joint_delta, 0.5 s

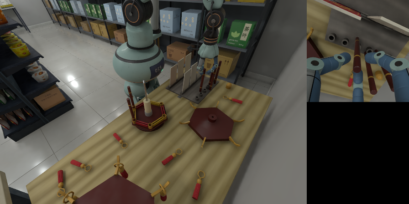R joints -10 28 131 -2 17 -64, 357 63 144, 0 0 -100, 26 97 0, 28, tips 0 -22 146, 19 11 146, -19 11 146. Torso joints 318. Base. Camera 544 -612 562, -47 55 -69, 81 59 -8

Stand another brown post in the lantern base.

R500500500500498501491t500505500i497498500m505497500
